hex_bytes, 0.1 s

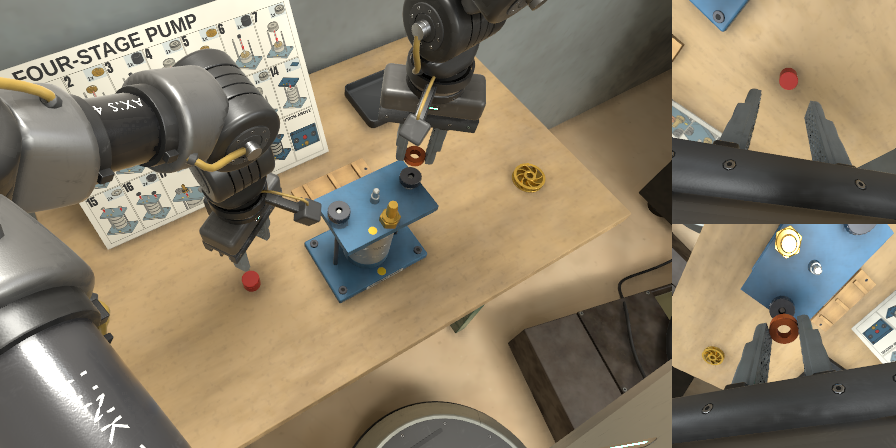R 118 503 393, 0 100 0, -99 0 15, 27. L -100 614 307, -1 100 0, -45 0 -90, 44. Camera 739, 2 87 49, 100 -3 0

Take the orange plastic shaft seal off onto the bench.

74D7528767F97FE90FDB482B7C376D7FA7FAA8099F
